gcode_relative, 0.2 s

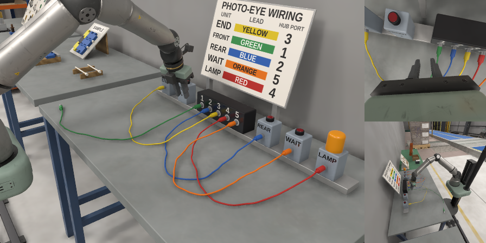R 703 -17 106, 33 9 -94, 27 -96 0, 27. Base. Camera -7 -968 573, 54 72 -44, 80 -60 0

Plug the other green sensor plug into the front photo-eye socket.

G91 G1 X-33.7 Y35.1 Z3.5 A0.2 B0.2 C6.3 S26.8
